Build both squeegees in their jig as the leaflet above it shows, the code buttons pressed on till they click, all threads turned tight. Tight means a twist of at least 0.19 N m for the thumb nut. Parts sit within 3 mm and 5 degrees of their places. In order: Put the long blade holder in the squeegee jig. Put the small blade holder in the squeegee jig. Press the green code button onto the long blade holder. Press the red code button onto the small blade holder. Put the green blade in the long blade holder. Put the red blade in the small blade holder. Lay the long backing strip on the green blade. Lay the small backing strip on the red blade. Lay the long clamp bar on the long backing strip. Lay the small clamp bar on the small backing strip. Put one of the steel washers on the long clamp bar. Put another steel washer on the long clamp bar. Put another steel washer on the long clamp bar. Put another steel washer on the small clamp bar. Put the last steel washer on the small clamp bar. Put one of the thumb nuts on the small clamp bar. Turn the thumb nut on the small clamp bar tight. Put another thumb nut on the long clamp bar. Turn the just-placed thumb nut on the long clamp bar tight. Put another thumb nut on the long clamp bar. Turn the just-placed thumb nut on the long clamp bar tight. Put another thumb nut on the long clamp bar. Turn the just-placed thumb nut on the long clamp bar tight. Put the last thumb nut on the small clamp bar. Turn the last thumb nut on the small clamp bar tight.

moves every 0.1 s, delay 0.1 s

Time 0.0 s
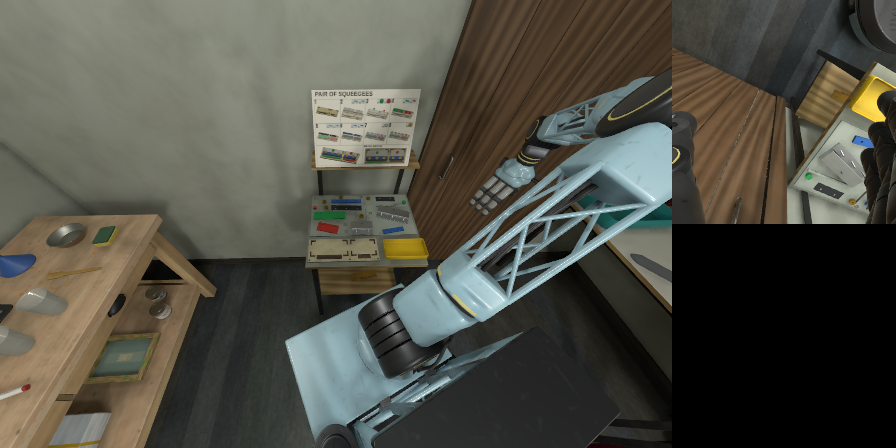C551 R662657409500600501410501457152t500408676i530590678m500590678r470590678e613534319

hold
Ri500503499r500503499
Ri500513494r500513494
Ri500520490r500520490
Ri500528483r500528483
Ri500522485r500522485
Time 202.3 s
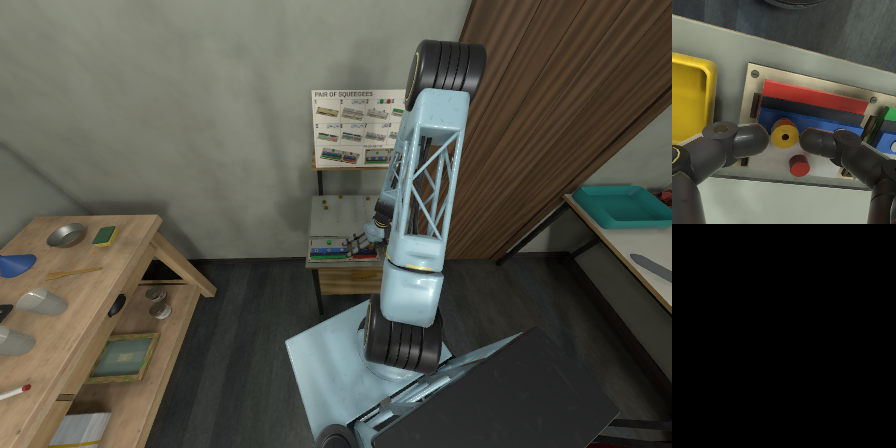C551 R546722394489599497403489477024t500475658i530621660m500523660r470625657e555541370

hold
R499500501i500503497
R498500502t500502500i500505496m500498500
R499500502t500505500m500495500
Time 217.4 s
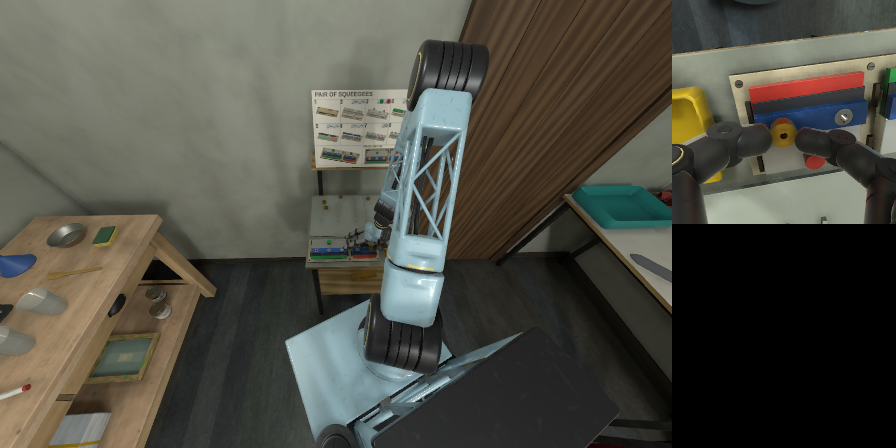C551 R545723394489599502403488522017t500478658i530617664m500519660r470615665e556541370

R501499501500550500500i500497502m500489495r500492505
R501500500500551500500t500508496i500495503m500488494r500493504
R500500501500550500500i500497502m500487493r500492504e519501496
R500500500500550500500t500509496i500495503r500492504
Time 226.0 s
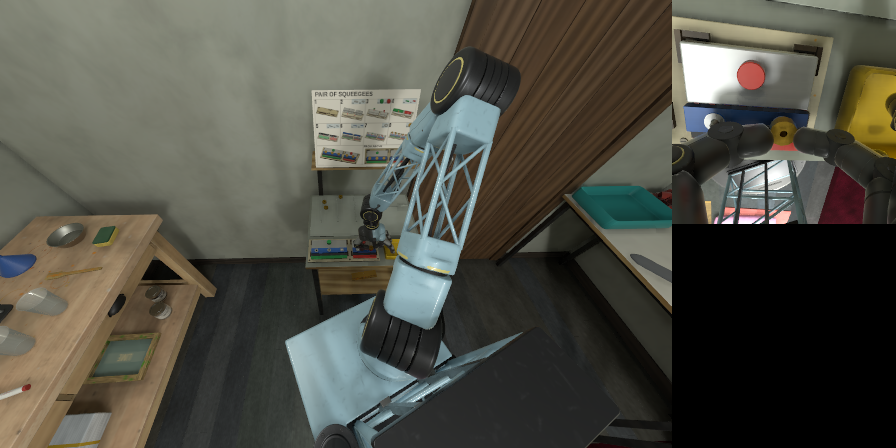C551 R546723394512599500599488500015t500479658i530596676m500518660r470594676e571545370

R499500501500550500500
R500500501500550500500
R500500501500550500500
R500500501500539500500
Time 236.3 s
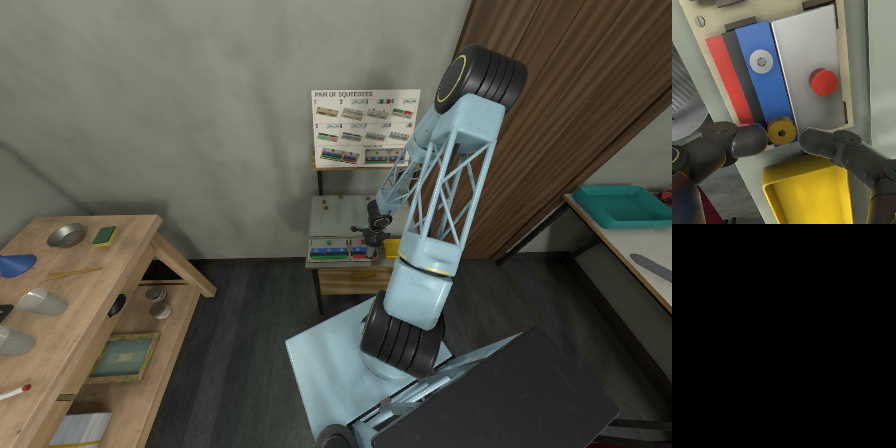C551 R546723394502599511519489598024t500475658i530625657m500523660r470618663e571543368

R500499501500451500500
R500500501500451500500
R500500500500450500500
R499500500500450500500
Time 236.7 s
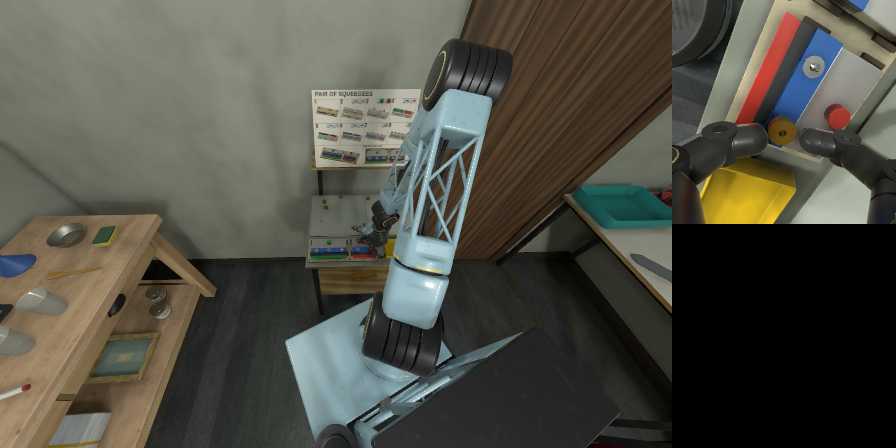C551 R546723395494599510449488585024t500475658i530625657m500523660r470619662e563541368

R500500500500450500500
R500500500500450500500
R499500500500450500500
R499500500500451500500e487502505
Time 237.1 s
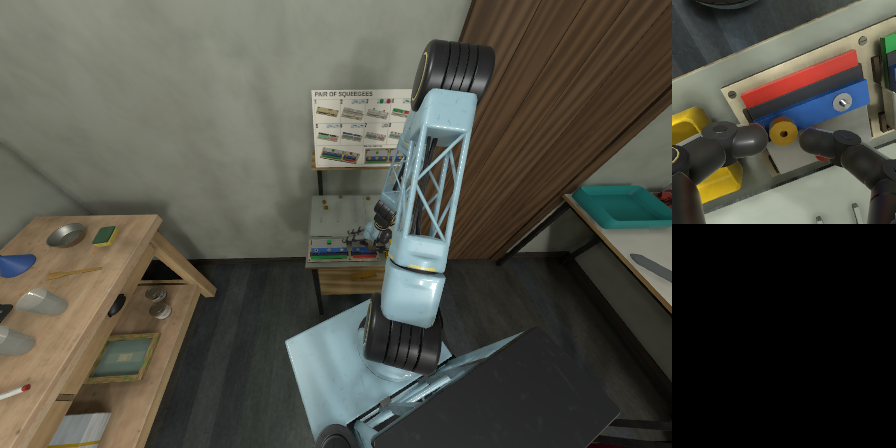C551 R546723395489599504405488529024t500475658i530625657m500523660r470619662e558541370

R500500500500462499500t500504500m500497500
R499500500500481499500t500505500m500495500
R500500500500495500500t500505500m500495500
Rt500504500m500495500
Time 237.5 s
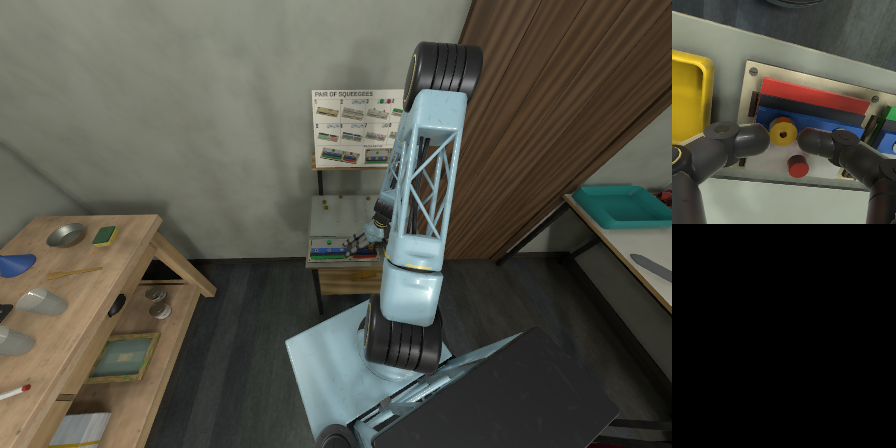C551 R546723394489599498403489477020t500477658i530625657m500521660r470619662e554542371

Rt500499500m500499500
Rt500501498i500497503m500494497r500504496
R500500500500511500500t500502497i500494505m500494496r500502498
R500499500500530500500t500505497i500493506m500492496r500501499
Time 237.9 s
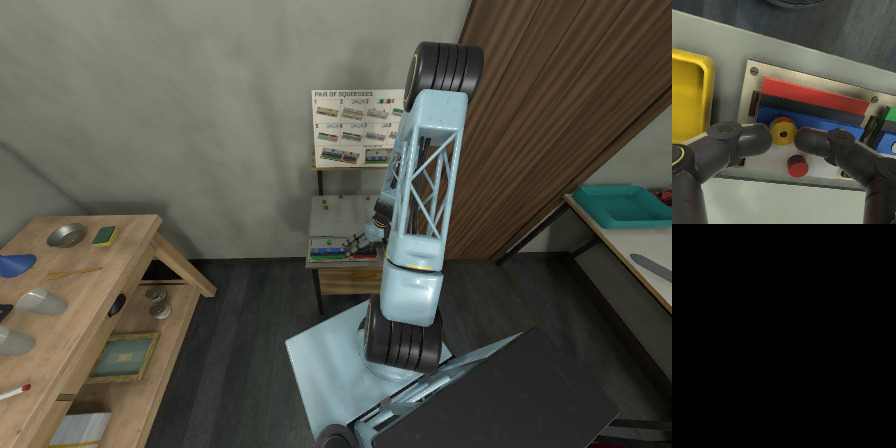C551 R546723394489599498403488477016t500478658i530624657m500518660r470619662e554542371

R501498500500545500500t500505498i500493506r500501499
R501498500500550500500i500492506m500492496r500501499
R501498500500551500500t500506498i500494504m500490496r500501499
R500499500500551500500m500489495r500501499
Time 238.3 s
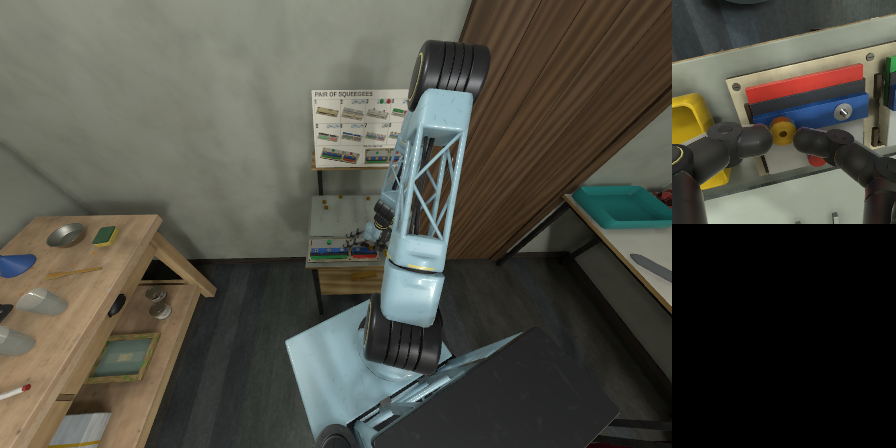C551 R546723395489599504406488531015t500479658i530616664m500518660r470615665e557541370

R500499499500550500500t500507497i500496503m500488494r500501499
R501499500500550500500t500508496i500494504m500487493r500501499
R500499500500550500500t500509496i500493504r500501499e523503496
R500499499500550500500i500495503m500486492r500501499
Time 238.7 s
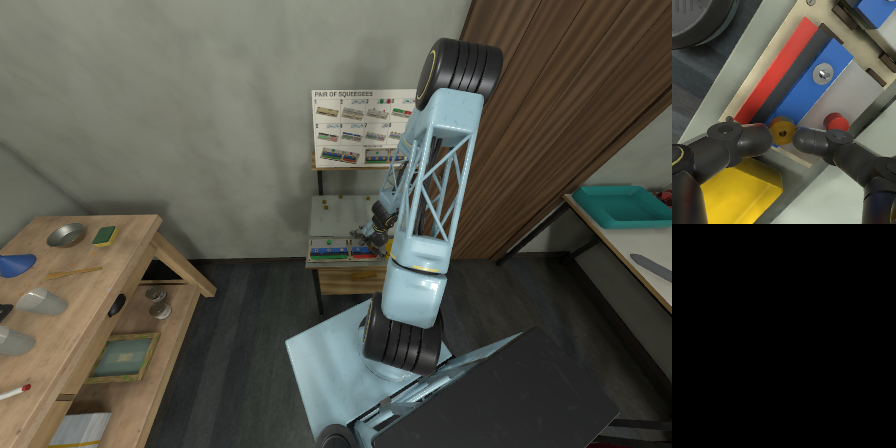C551 R546723395494599509443489581015t500479658i530611668m500517661r470612668e561541368

R500499499500550501500t500510495i500494503m500485491r500501500
R500500500500550501500i500493504r500501500
R500500500500550500500i500493504m500485492r500500499e517507500
R500500500500550500500t500509496i500494503m500486492r500499501
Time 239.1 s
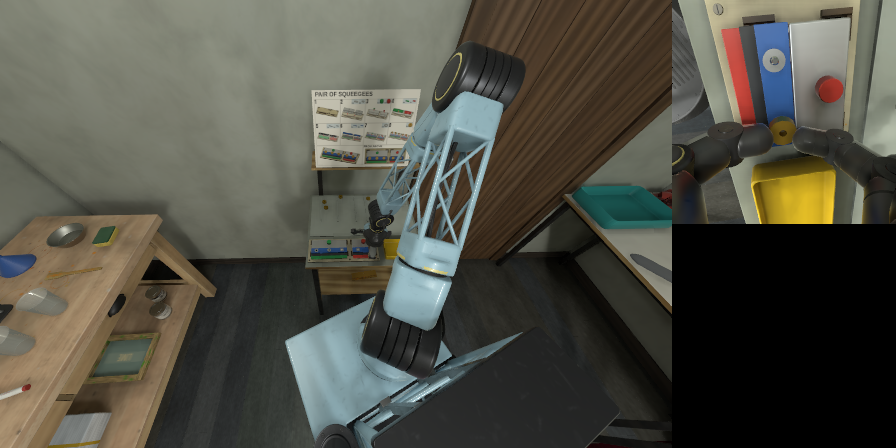C551 R546723394502599511520489597015t500479658i530602673m500517661r470610669e570543367

R500500499500550500500t500508496i500496502
R499500499500550500500i500497501m500487492e503504504
R499500499500550500500r500502499
R500500500500550500500
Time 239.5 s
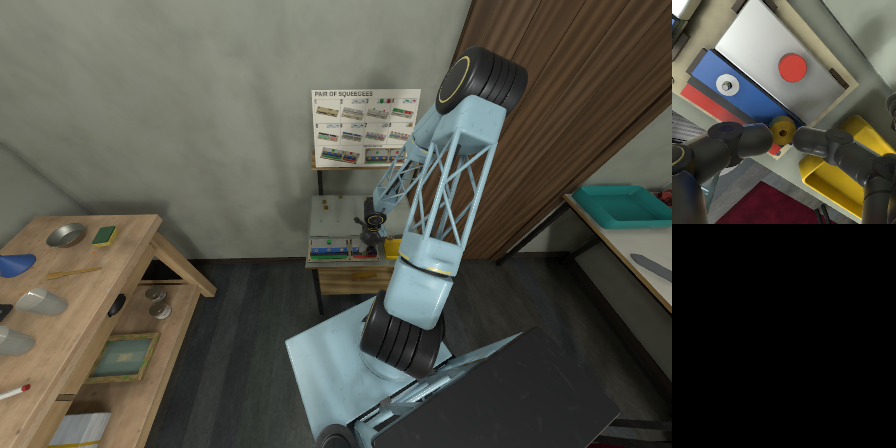C551 R547723394510599506580488559015t500479659i530596676m500517661r470607671e574545368

R499500501500550500500
R499500501500550500500
R500500500500550500500
R500500500500550500500
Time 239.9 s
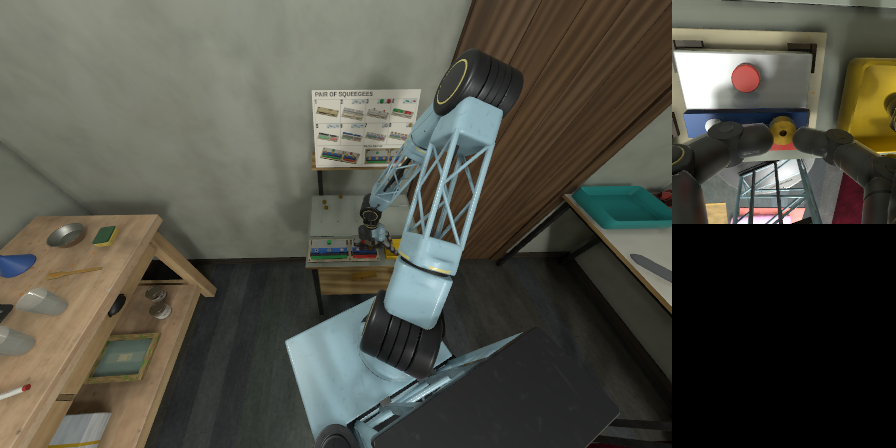C551 R546723394511599499599489491015t500479659i530595676m500517661r470608670e573546370

R500500500500550500500
R499500501500550500500
R500500501500539500500
R500500501500520500500
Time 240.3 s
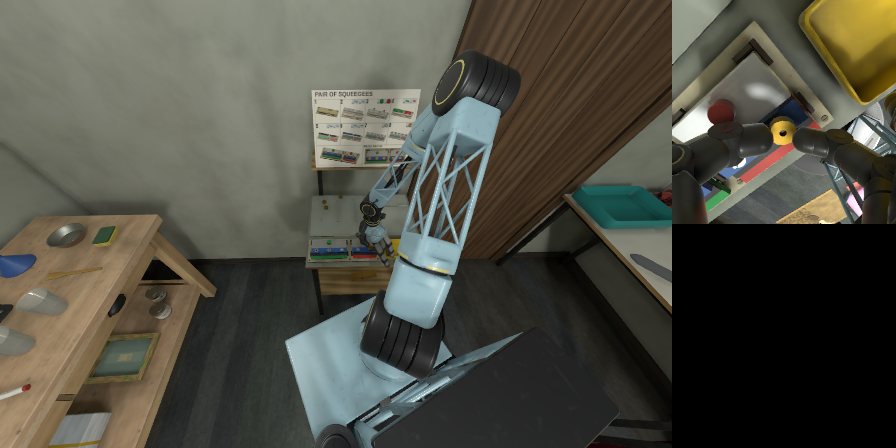C551 R546723393508599492568489428015t500479659i530595676m500517661r470608670e572547370

hold
hold
Rt500506497m500490494
Rt500502499m500496498
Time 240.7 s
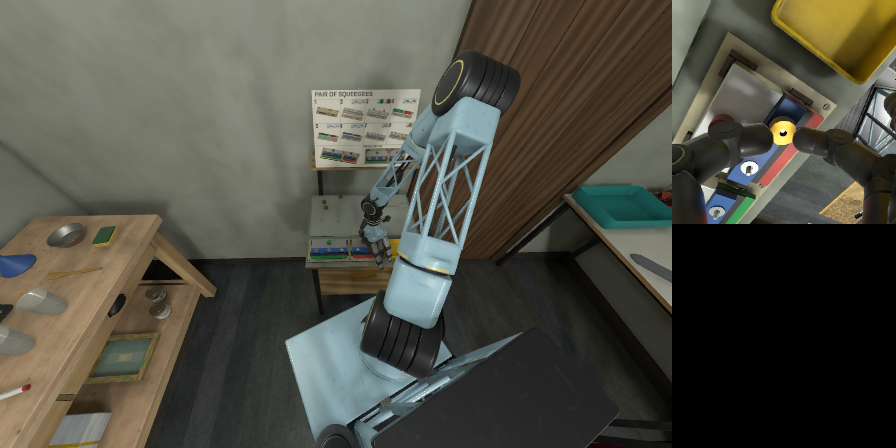C551 R546723393506599491554489417015t500479659i530595676m500517661r470608670e572546370

Rt500499500m500501500
hold
Rt500498500m500501500
Rt500498500m500502500
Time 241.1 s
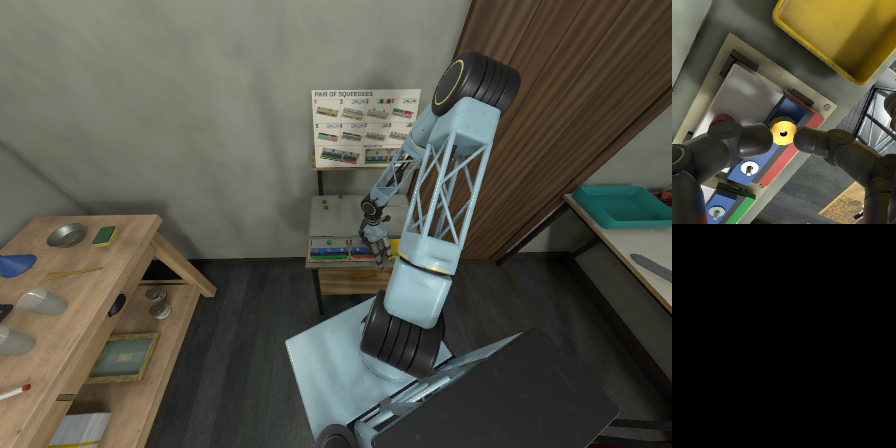C551 R546723394506599491554489417017t500478658i530595676m500518661r470608670e572547370

Rt500496500i500511494m500504500r500506496
Ri500519489m500504499r500509494
Rt500498500i500520488r500512491
Ri500518488r500510491
R500500499500497500500i500511492r500508493
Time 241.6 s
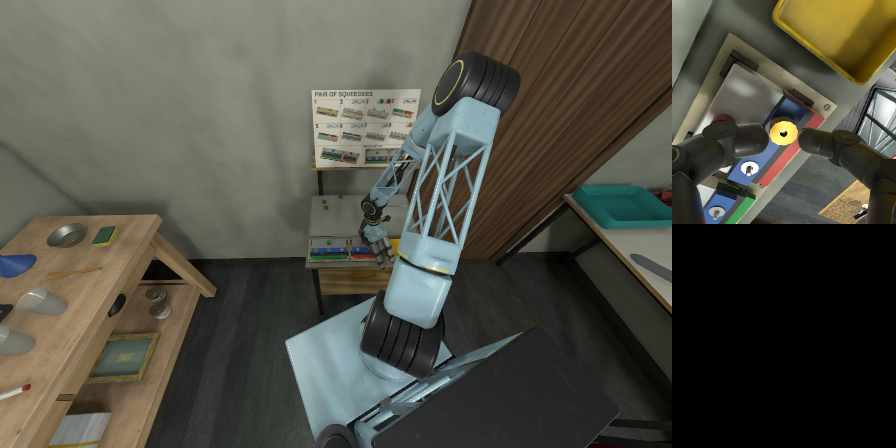C551 R546723394506599491554489417023t500475658i530614665m500522660r470617664e572547370

R500501499500481500500i500508494r500505496
R500502499500464500500r500503497
R500502500500455500500r500505496
R500501500500453500500i500501499
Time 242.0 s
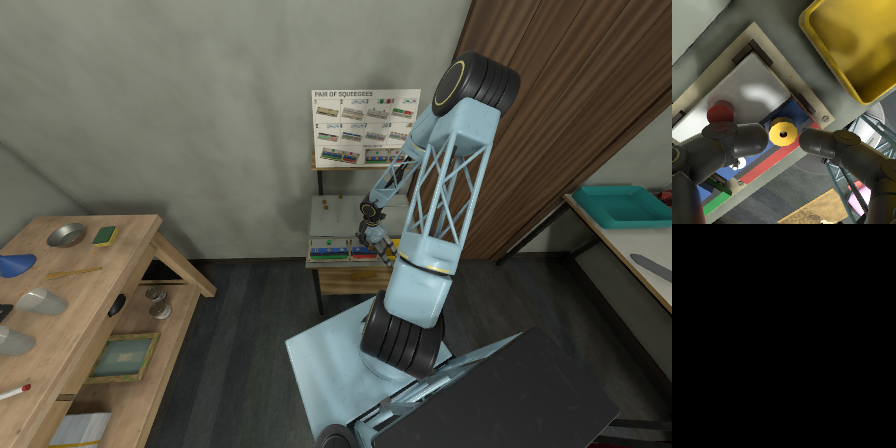C551 R546723393509599493579489440024t500475658i530624658m500522660r470621660e573547371

R501500499501453500500r500503497
R501500499501453500500
R501499499500454500500
R500499500500454500500
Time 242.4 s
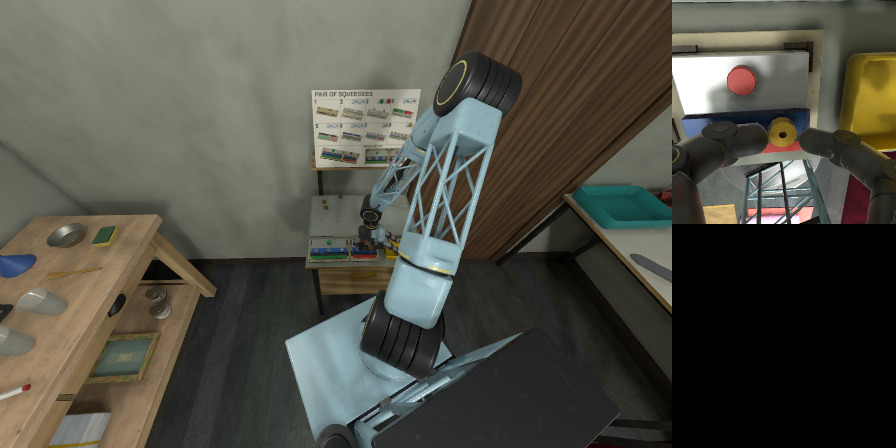C551 R546724394511599500599489503024t500475658i530625657m500522660r470624657e573547370

R501500500501454500500
R501500500501454500500
R500499501501454500500e501497497
R500499501500454500500
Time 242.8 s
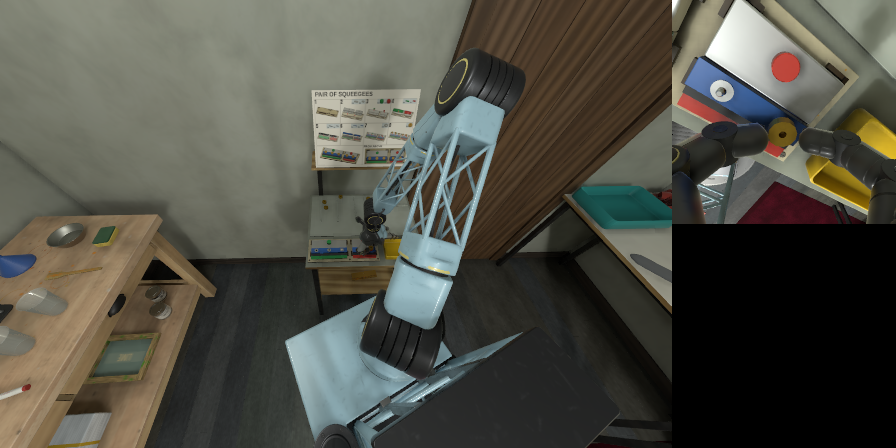C551 R546724394509599507576489564024t500475658i530625657m500522660r470624657e573546369

R501500500500454500500
R500500500500453500500e495496497
R500500500501453500500
R500499501501454500500
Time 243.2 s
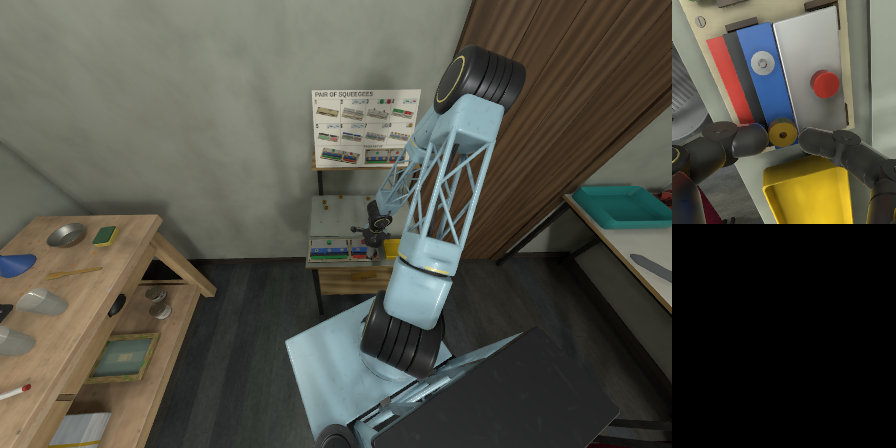C551 R546724394502599511518489598024t500475658i530625657m500522660r470624657e572544368

R500499501500454500500
R500500501500454500500
R500500500500454500500
R501500500500457500500t500502500m500498500
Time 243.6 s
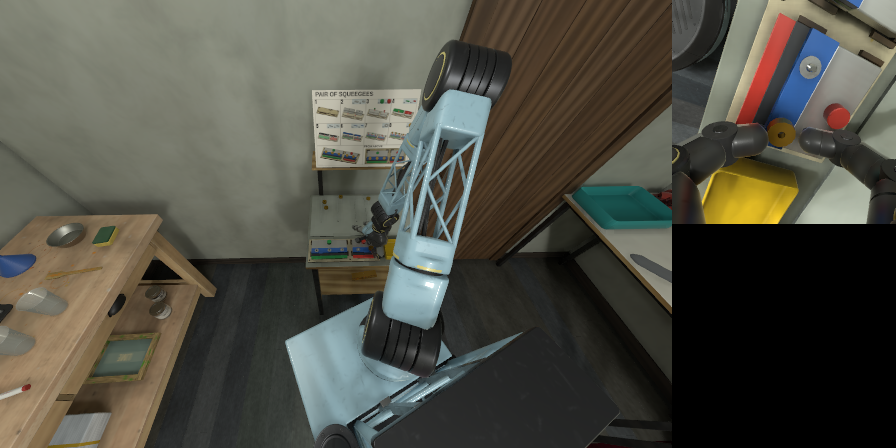C551 R546723395494599510454488588024t500475658i530625657m500523660r470624657e565541368

R499500500500472500500t500505500m500495500
Rm500495500
R501500500t500500499m500495500
Rt500500499m500498499
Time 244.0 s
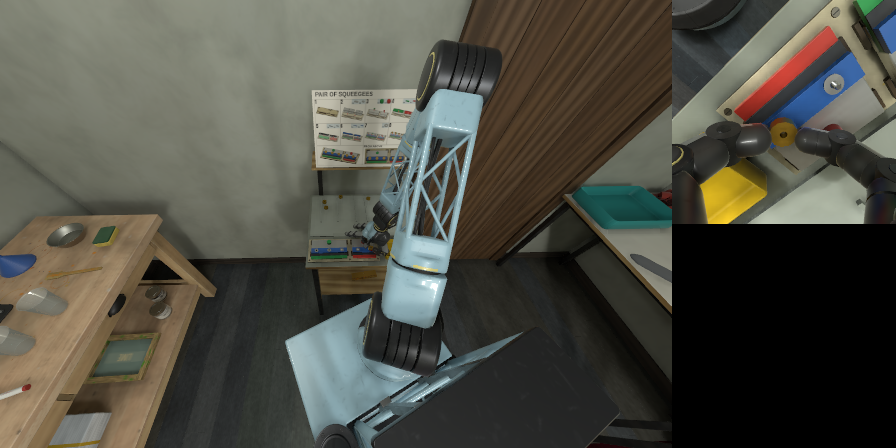C551 R546723395491599508427488567018t500478659i530625657m500519660r470624657e560541369

R500500500t500502498i500497503m500495497r500497503
R500500500500503500500t500504498i500496504m500495497r500496504
R500499500500517500500r500495505
R500498500500533500500i500497502m500494498r500494505
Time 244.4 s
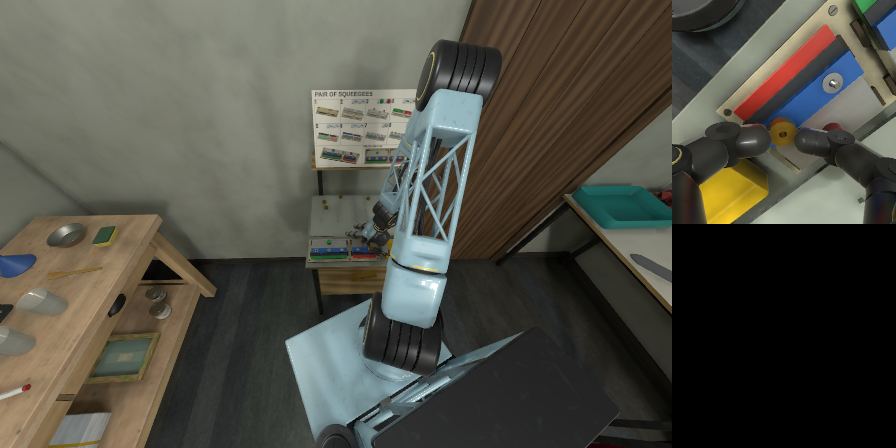C551 R546723395492599508430488570017t500477658i530622659m500518660r470622659e560541369

R500498499500541500500t500504498i500497502m500494497r500497503e513500497
R500499499500542500500t500505499i500497503m500493497e518502497
R500500500500542500500t500506498i500493505m500492496r500498502e522505497
R500500500500542500500m500491495e522506498
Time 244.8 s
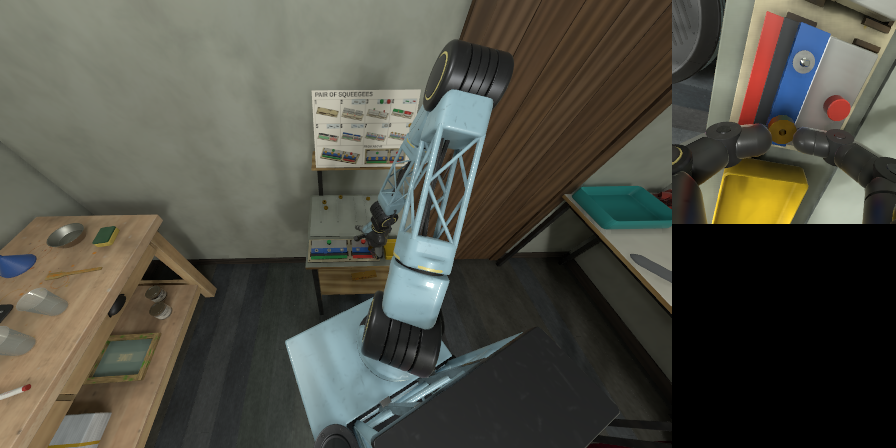C551 R546723394498599511480488597016t500478658i530618662m500517660r470618663e565541368

R500500500500542500500t500507497m500490495e519506499
R500500500500542500500i500495503m500489494
R500500500500542501500i500494504m500488494r500499500e511506501
R499500501500539501500t500508496i500494504m500487493r500499501
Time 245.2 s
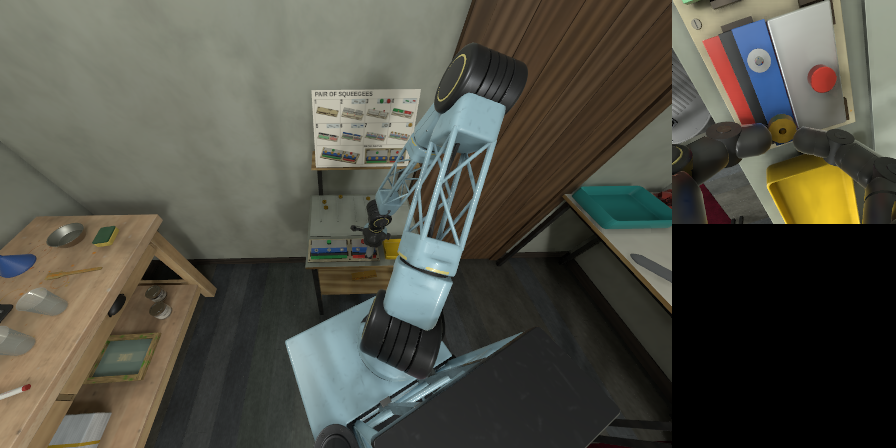C551 R546723394505599510539488591016t500478658i530611667m500518661r470615666e572543368

R500500501500525500500t500509495i500494503r500499501
R499500501500510500500i500495503m500486492
Rt500510495i500495503m500485492r500499500
Rt500511495i500495503m500484491r500498501
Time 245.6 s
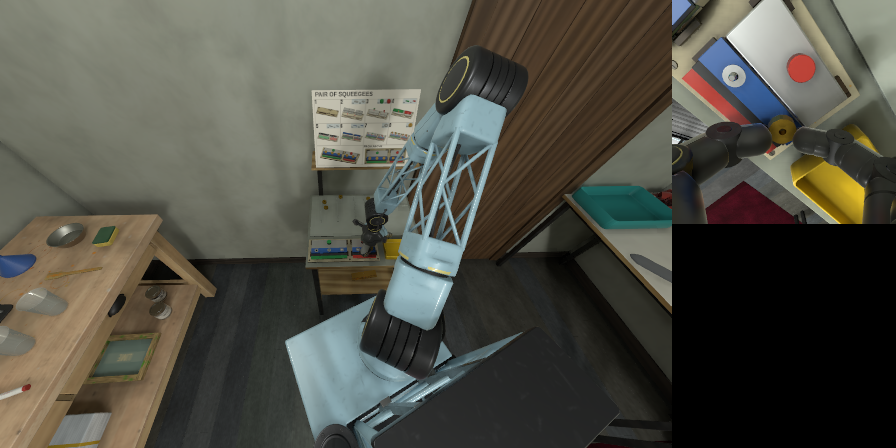C551 R547723394507599509565489575016t500478658i530604672m500518661r470612667e573544368

R500500500500502500500i500495503m500483491r500497502
R499500500500514500500i500495502m500483490r500493504e503503501
R499500501500528500500
R499501500500535500500i500497501
